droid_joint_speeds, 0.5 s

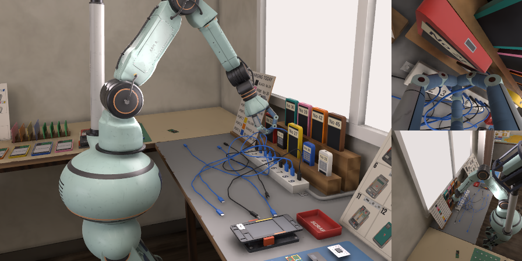R joints -4 25 115 -58 23 140, 522 -41 105, 36 -29 -88, 5 -94 34, 0, tips 0 -7 135, 7 4 135, -5 4 136. Torso joints 297. Base. Camera -208 -1157 515, 34 89 -29, 93 -37 -4

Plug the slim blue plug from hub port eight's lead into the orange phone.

[-0.04, -0.15, 0.04, 0.18, 0.08, -0.17, 1.00, 0.000, 0.006, -0.003, -0.008, -0.006, -0.007, 0.007, -0.006, -0.007, 0.000, 0.000, 0.000, 0.000]
